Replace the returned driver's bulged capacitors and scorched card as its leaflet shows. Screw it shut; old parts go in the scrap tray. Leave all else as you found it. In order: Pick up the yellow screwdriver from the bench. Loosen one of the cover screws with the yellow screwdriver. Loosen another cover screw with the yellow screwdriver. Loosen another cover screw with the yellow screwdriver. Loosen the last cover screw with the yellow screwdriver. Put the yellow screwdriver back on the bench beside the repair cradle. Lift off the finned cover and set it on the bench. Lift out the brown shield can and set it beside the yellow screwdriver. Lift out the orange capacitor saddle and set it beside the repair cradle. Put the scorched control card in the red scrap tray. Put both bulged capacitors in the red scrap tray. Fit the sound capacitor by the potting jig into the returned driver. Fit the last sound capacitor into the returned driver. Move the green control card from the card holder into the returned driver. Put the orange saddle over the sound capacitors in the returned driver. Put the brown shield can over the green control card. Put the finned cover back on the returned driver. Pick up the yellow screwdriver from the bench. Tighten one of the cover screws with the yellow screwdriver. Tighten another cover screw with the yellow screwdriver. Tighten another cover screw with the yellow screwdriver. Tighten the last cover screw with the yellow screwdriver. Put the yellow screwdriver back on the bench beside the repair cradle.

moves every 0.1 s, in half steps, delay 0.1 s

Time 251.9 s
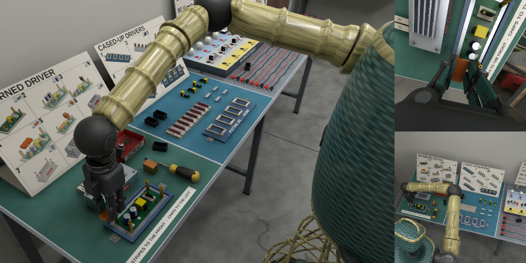C539 R446659373499600500586501449025e507564469

R545516523e516498536
R524526515e505508515
R508522505e500512504
R502508501
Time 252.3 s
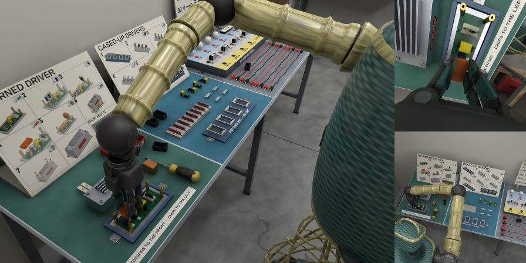C539 R454662378500600500586500449025e511563476

hold
R503500499
hold
R502504501
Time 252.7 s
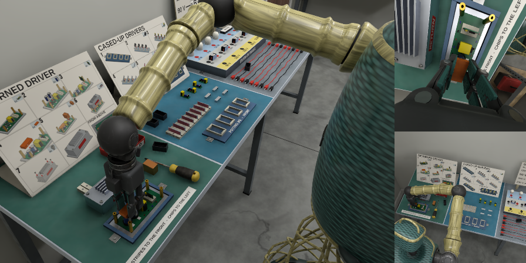C539 R455663378500600500586500449025e511564477

R502508504
R501510503
R500512500
R501512498
